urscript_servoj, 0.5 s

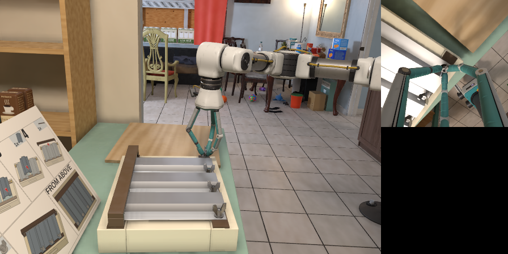R joints 95 25 -83 94 88 -98 -130, 644 -54 94, 2 -3 -100, -95 -32 0, 9, tips 0 -12 199, 9 5 198, -8 5 198. Torso joints 261. Base. Camera 517 855 483, 18 -93 -32, -98 -21 4
servoj([1.6664, 0.4391, -1.4437, 1.6456, 1.5295, -1.7136, -2.2699])
rq_move(243)
set_thumb([0.000, -0.012, 0.199])
set_index([0.009, 0.005, 0.198])
set_middle([-0.008, 0.005, 0.198])
set_torso([0.261])
set_base([0.000, 0.000, 0.0000])

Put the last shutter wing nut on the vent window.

servoj([1.6543, 0.4395, -1.4485, 1.6446, 1.5175, -1.7043, -2.2720])
rq_move(255)
set_thumb([0.000, -0.007, 0.197])
set_index([0.004, 0.001, 0.196])
set_middle([-0.003, 0.002, 0.196])
set_base([0.000, 0.000, -0.0005])
